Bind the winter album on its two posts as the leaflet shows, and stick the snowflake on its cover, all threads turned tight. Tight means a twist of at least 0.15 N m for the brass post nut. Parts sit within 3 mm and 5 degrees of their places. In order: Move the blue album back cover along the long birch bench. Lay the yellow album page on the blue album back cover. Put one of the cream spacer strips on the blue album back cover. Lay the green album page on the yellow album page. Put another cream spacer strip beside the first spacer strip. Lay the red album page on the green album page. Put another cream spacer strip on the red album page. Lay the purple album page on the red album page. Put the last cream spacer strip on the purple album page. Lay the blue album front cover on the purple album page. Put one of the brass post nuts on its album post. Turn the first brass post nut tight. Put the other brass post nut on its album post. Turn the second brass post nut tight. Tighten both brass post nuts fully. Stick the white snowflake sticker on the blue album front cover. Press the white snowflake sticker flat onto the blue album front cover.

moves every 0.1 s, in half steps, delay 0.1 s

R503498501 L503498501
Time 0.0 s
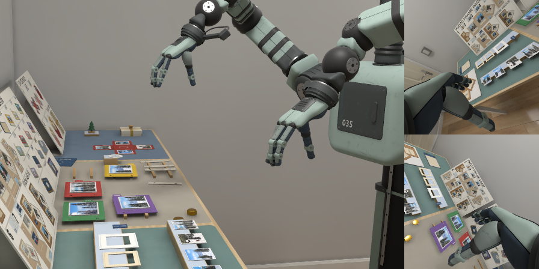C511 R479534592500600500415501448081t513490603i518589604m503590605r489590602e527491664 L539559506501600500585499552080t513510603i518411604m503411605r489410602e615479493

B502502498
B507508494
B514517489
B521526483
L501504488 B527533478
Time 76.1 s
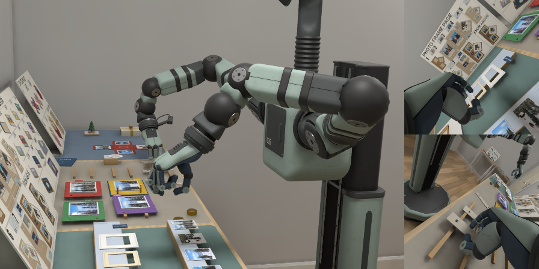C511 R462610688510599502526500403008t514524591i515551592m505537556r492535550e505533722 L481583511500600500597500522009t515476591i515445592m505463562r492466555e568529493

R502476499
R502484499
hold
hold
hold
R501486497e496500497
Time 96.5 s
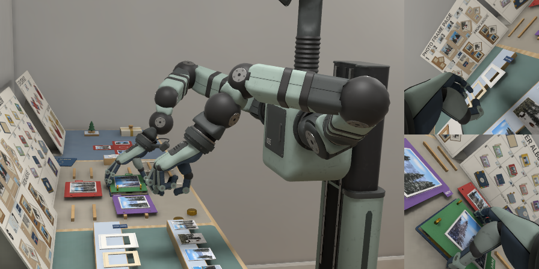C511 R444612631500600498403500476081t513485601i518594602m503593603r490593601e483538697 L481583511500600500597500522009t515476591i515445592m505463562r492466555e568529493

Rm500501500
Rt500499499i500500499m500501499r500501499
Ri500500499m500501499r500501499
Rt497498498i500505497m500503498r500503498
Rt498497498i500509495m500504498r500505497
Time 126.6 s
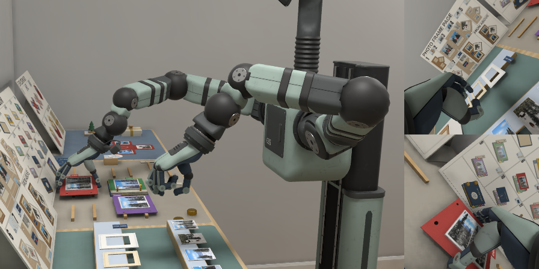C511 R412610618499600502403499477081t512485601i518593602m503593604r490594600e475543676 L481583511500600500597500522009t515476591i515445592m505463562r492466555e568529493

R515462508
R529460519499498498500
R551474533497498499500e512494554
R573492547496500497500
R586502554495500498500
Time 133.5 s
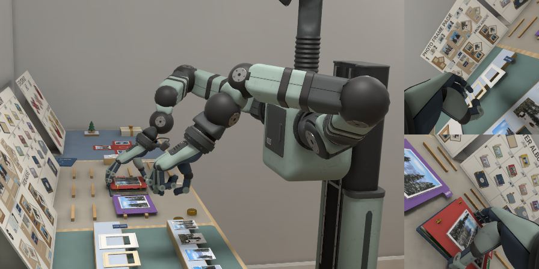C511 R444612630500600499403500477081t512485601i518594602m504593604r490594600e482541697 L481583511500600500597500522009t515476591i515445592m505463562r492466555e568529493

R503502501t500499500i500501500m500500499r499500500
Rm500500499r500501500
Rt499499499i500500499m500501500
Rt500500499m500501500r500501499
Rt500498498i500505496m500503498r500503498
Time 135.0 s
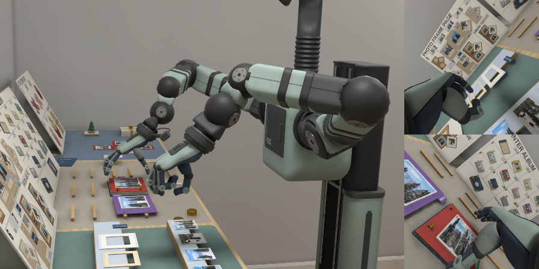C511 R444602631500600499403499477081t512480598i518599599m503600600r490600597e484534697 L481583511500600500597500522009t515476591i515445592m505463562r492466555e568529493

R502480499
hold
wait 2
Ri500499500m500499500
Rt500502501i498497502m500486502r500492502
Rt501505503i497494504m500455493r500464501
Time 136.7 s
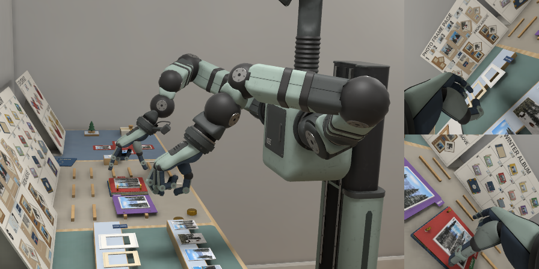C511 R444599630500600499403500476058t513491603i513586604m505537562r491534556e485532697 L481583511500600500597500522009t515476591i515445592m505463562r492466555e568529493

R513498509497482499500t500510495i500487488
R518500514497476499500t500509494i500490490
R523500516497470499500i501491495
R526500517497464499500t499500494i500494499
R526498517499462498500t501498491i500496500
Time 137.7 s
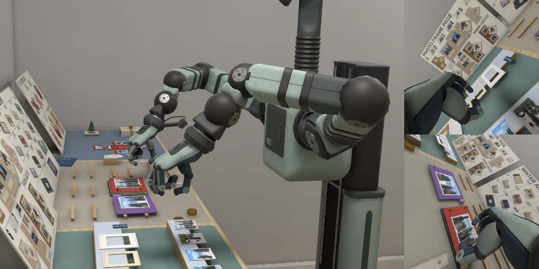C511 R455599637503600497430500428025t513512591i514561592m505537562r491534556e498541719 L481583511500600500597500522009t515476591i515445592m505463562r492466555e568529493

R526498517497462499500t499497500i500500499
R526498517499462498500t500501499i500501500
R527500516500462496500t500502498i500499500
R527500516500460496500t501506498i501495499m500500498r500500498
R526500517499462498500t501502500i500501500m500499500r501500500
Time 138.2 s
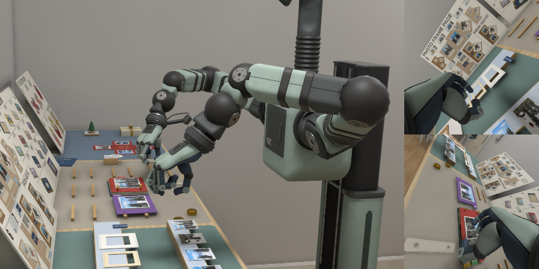C511 R462599641507600497459500409021t513515590i514560591m505537562r491534556e502543723 L481583511500600500597500522009t515476591i515445592m505463562r492466555e568529493

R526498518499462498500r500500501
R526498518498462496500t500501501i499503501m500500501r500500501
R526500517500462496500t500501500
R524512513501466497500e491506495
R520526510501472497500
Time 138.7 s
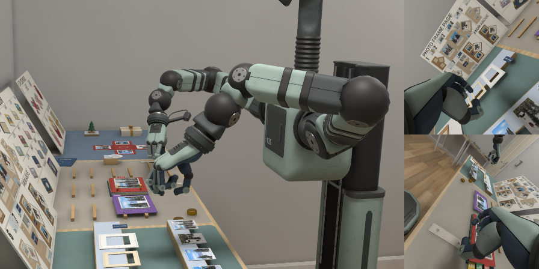C511 R468599646510600499493500400019t514518591i514561592m505537562r492534556e503543724 L481583511500600500597500522009t515476591i515445592m505463562r492466555e568529493

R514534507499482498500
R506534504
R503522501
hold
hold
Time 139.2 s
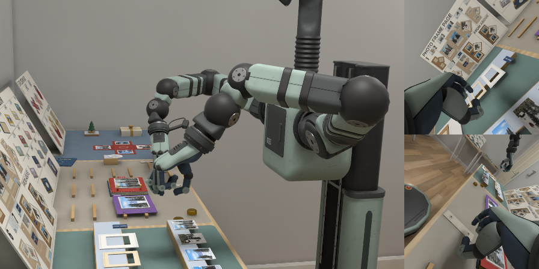C511 R470607647511599500504499400019t514518591i514561592m505537562r492534556e502546723 L481583511500600500597500522009t515476591i515445592m505463562r492466555e568529493

hold
R501486502
R504472498
R513464485
R524466471
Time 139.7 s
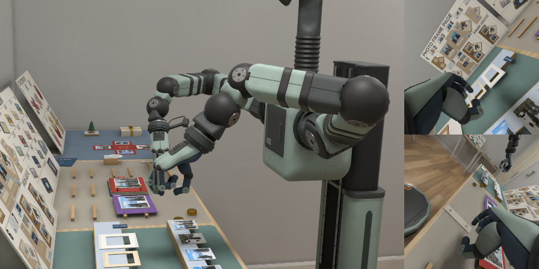C511 R471603646511599500503499400019t514518591i514561592m505537562r492534556e502544723 L481583511500600500597500522009t515476591i515445592m505463562r492466555e568529493

R530490461503500501500
R533518458
R522532472
R511530490
R503518501
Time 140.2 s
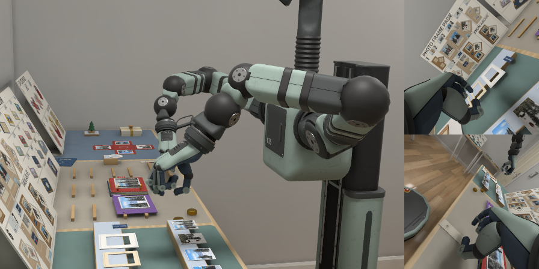C511 R477604638511599501503501400019t514518591i514561592m505537562r492534556e499544721 L481583511500600500597500522009t515476591i515445592m505463562r492466555e568529493

hold
hold
hold
R502512499
R502526499
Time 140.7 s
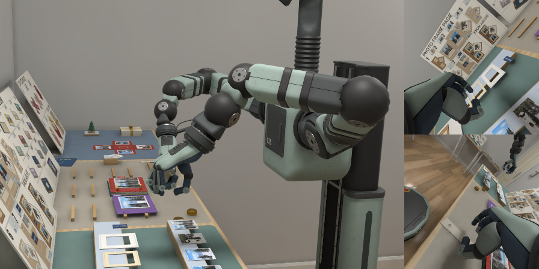C511 R477607638510599501503501400019t514518591i514561592m505537562r492534556e499544721 L481583511500600500597500522009t515476591i515445592m505463562r492466555e568529493

R503534501
R503536501
R503532501
R503524501
R501512502
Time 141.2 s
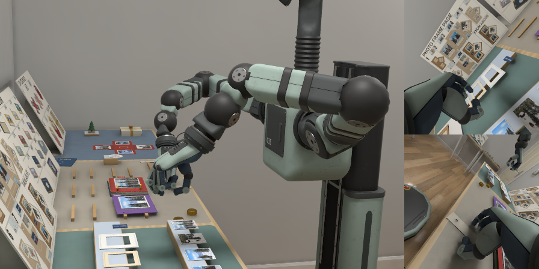C511 R477615638511599501503501400019t514518591i514561592m505537562r492534556e498547720 L481583511500600500597500522009t515476591i515445592m505463562r492466555e568529493

hold
hold
hold
R503500501
R503502501
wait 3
Ri500501500
hold
hold
Rt500503500i500497500
Rt500505500i500496500
hold
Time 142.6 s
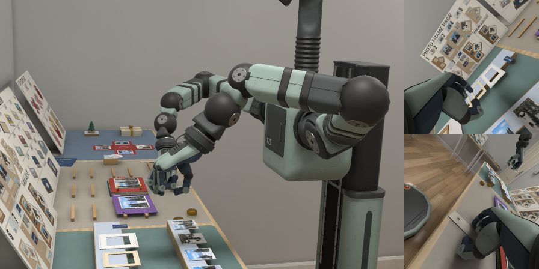C511 R477616638510599501503500400017t514519590i514560591m505537562r492534556e498547720 L481583511500600500597500522009t515476591i515445592m505463562r492466555e568529493

Ri500496501
Ri500496501
Rt500501500i500496500
Rt501502500i501495500
R501502502t501503500i501495500
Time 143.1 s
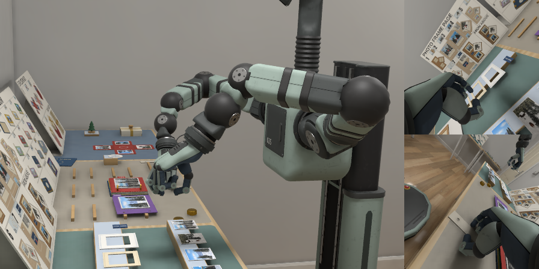C511 R477616638510599501503500400010t514523590i515555591m505537562r492534556e498547720 L481583511500600500597500522009t515476591i515445592m505463562r492466555e568529493

hold
Rt500499500i500499500
Rt500502499i500497499m500500499r500500498
Rm500500497
R501500502t500503499r500500497
Rm500500497
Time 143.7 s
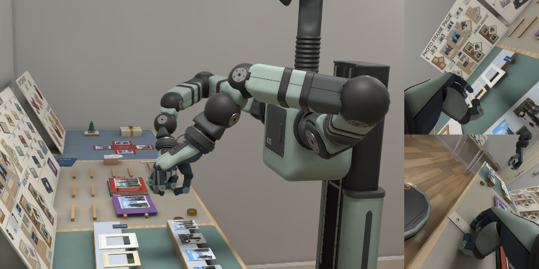C511 R477616638510599501503500400008t514524590i515553591m505537560r492534554e498547720 L481583511500600500597500522009t515476591i515445592m505463562r492466555e568529493

Rm500500497r500500498
Rr500500498
hold
R503502501
Rm500500499r500501499
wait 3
R501496502
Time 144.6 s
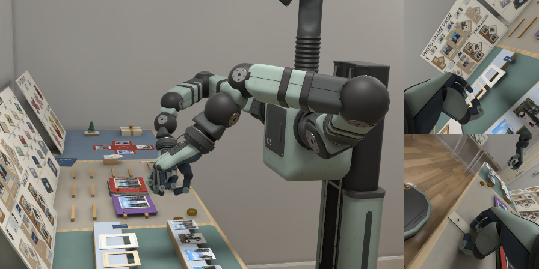C511 R477616638510599501503500400008t514524590i515553592m505537556r492535550e498547720 L481583511500600500597500522009t515476591i515445592m505463562r492466555e568529493

R501490502
R502484499
R502480499
R502478499
R503478501
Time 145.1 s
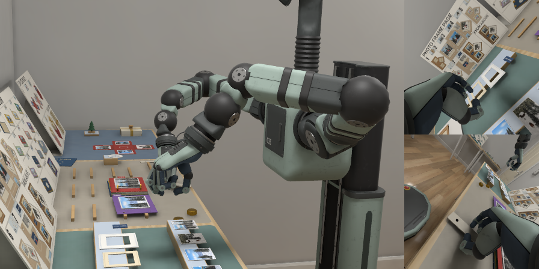C511 R477613638510599501503501400008t514524590i515553592m505537556r492535550e498546720 L481583511500600500597500522009t515476591i515445592m505463562r492466555e568529493

R501476502
R500476500
R500478500
R503480501
hold
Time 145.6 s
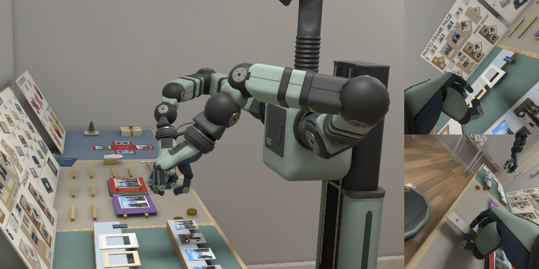C511 R477607638510599501503501400008t514524590i515553592m505537556r492535550e499544721 L481583511500600500597500522009t515476591i515445592m505463562r492466555e568529493

hold
hold
R499488498
R492478493499498498500
R474480479499496498500
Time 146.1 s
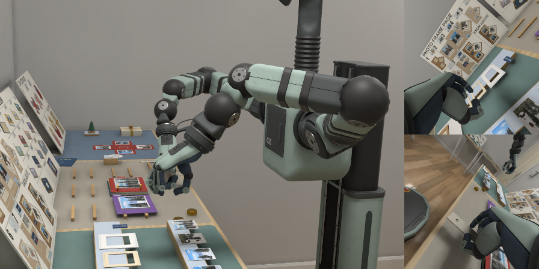C511 R476604637511599501504500400008t514524590i515553592m505537556r492535550e499543720 L481583511500600500597500522009t515476591i515445592m505463562r492466555e568529493

R453488462499494498500
R436496449499492498500
R425498440499490498500i501496498r500500499
R422498438500488496500e437492406
R421498436500488496500
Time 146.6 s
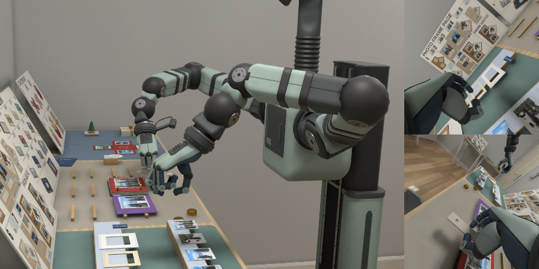C511 R459603624514599501512500401008t514524590i515553592m505537556r492535549e485538702 L481583511500600500597500522009t515476591i515445592m505463562r492466555e568528493

R421500436499490498500
R422500440499490498500
R430498447499490498500
R441500455499492498500
R462510472500496500500
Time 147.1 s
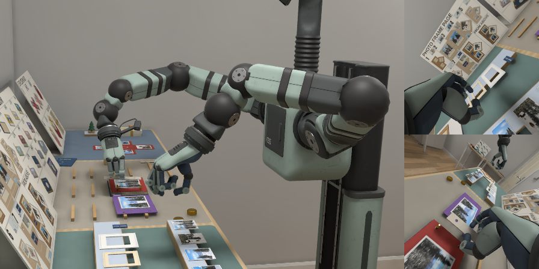C511 R440603609517598503521499402008t514524590i515553592m505537556r492535549e476538673 L481583510500600500597500522009t515476591i515445592m505463562r492466555e568528493

R483518488
R496514500
hold
hold
hold
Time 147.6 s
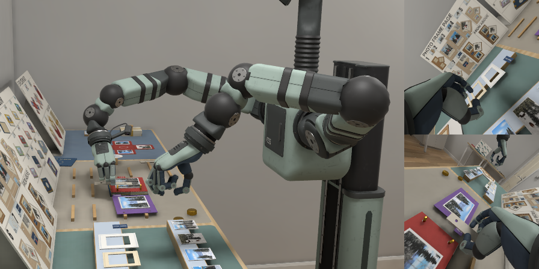C511 R437606607517599503522499402008t514524590i515553592m505537556r492535549e475539669 L481583511500600500597500522009t515476591i515445592m505463562r492466555e568528493

R512498507
R521500516501500497500
R529500524
R534500526501500497500
R534500524501500497500
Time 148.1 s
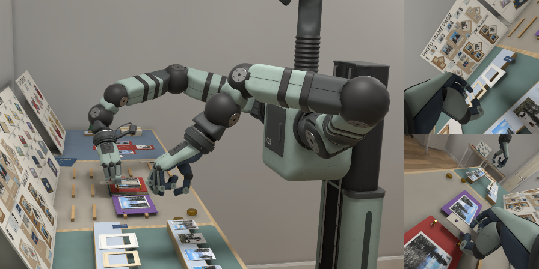C511 R443606611518598503522499402008t514524590i515553592m505537556r492535549e476538676 L481583511500600500597500522009t515476591i515445592m505463562r492466555e568528493

R526500518
R514498511499500498500
R505498506
hold
hold
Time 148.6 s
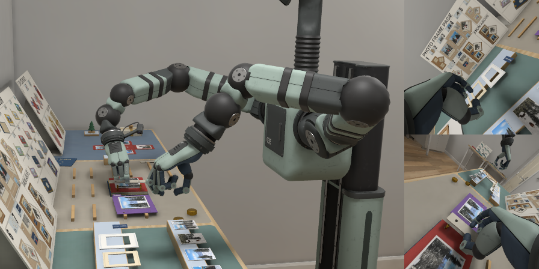C511 R446606613520598503522499402008t514524590i515553592m505537556r492535549e477538680 L481583511500600500597500522009t515476591i515445592m505463562r492466555e568528493

R505500506
R507502514
R505504515499500498500
R504506513
R503510507e498510496
R504512503e497512495
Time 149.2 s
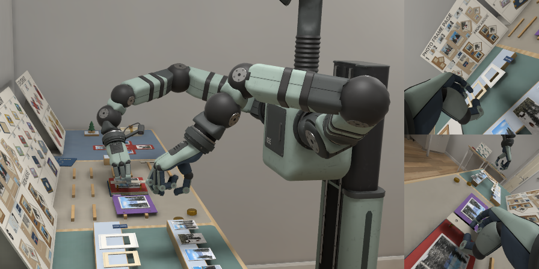C511 R447607616521598503522499402008t514524590i515553592m505537556r492535549e477539683 L481583511500600500597500522009t515476591i515445592m505463562r492466555e568529493

R503512501e497512493
R503510501e497508495
R502508504e498508492
hold
R503498501500500500500
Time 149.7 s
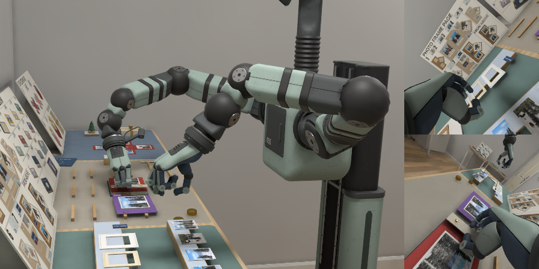C511 R447610616521598503522499402008t514524590i515552591m505537556r492535549e476541682 L481583511500600500597500522009t515476591i515445592m505463562r492466555e568529493

R503498501
hold
R501500502
R501502502t500502500i500497499
Rt500501500i500499500
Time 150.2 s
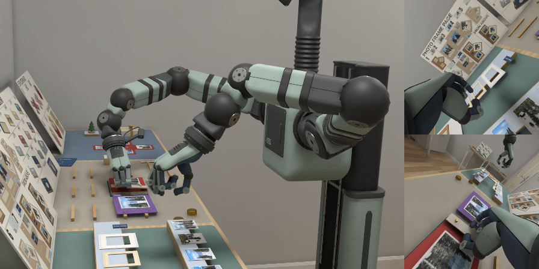C511 R447610616521598503522499402008t514524591i515552591m505537556r492535549e476541682 L481583511500600500597500522009t515476591i515445592m505463562r492466555e568529493

R503502501t500499500i500501500
hold
Rt500499500i500502500
Rt499496500i499505500m500500503r500499503
Rt499495500i499507500m500500504r500499504
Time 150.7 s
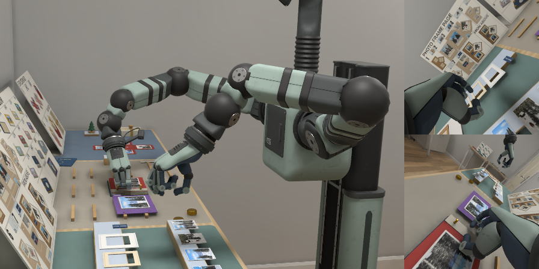C511 R447611616521598503522499402011t514522591i515555592m505537557r492534550e476541682 L481583511500600500597500522009t515476591i515445592m505463562r492466555e568529493

Rm500500505r500499505
Rt500498500
Rm500500502r500500502
Rm500500501
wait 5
R502496504
R502486504
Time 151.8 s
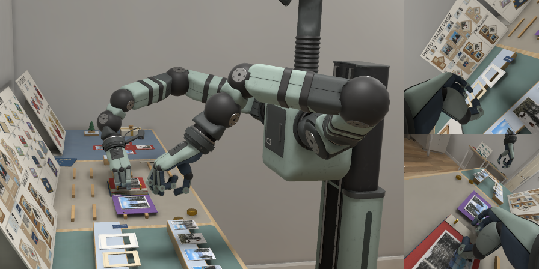C511 R447611616521598503522499402018t514518591i514560592m505537562r492534555e476541682 L481583511500600500597500522009t515476591i515445592m505463562r492466555e568529493

R503476501
R503460501
R503450501
R503454501
R503468501
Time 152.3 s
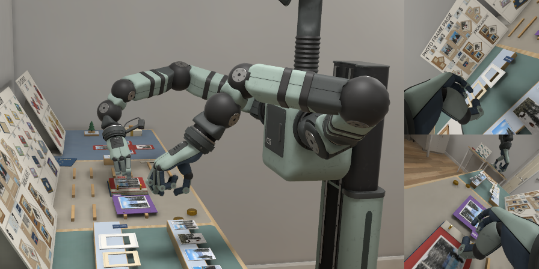C511 R447601616521598503522499402018t514518591i514560592m505537562r492534555e478536683 L481583511500600500597500522009t515476591i515445592m505463562r492466555e568529493

R501484502
R501494502
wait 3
Rt500496504i499507503m500501504r500500501
Rt500483511i499523506m499509519r499500512
Rt500468509i502539502m498538534r498521536
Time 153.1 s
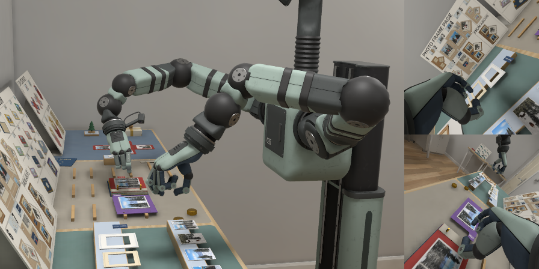C511 R447599616521598503522499402022t514516593i513564594m505537565r492533556e478535683 L481583511500600500597500522009t515476591i515445592m505463562r492466555e568529493

Rt499458496i504538495m498566525r497553540
Rt498467488m500564508r499575518
Rt499481488i503513494
Rm501515494
Rr500509494
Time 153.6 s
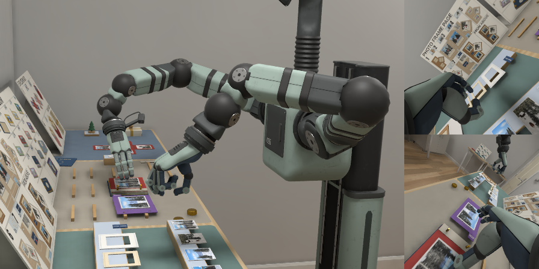C511 R447599616521598503522499402081t512470590i517608590m504608592r490606591e478535683 L481583511500600500597500522009t515476591i515445592m505463562r492466555e568529493

Rt500501501i500499501m500499501r500498502
R504498498501504502500t500505505i500495505m500495505r500493506
R505498496501510502500t500509507i500492507m500491507r500490508
R505500491499518503500t500510507i500490508r500495504
R507500488497526504500t500503502i500498501m500500499
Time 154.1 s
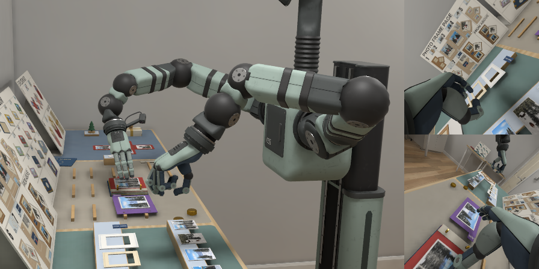C511 R447599615520598503517500401081t512475595i518604595m504604597r490602595e478536685 L481583510500600500597500522009t515476591i515445592m505463562r492466555e568529493

R507500483498534505500t500495496i500497502m500500501r500498501
R508498480501538506500t500496498i500497502m500497503
R509498478501538506500t500502501e504516522
R509498478501538506500t500504502i500498501e502518519
R509500478501538506500t500504502e502512513
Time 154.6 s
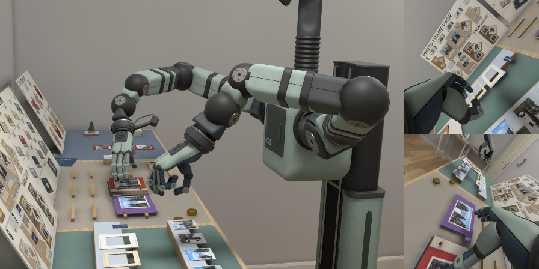C511 R449599609515599497486500401081t513476596i518598599m504600600r490599597e480540692 L481583511500600500597500522009t515476591i515445592m505463562r492466555e568529493

R509498478501538506500t500503502m500499500
R509500478501538506500i500497501m500498500
R509498478501538506500t500499500i501500500m499500500
R509498478503538505500t500501501i500501500
R509498478503538505500m500501500
